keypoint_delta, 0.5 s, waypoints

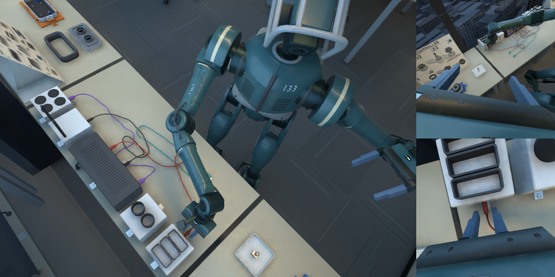R 55 974 139, -26 93 -25, -70 0 72, 28. L 530 634 239, -79 56 -24, -3 35 93, 110. Base. Camera 1038, 11 88 47, 99 -12 0

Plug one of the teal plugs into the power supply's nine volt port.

R502464567549501501524501462 L500500500 B500500501
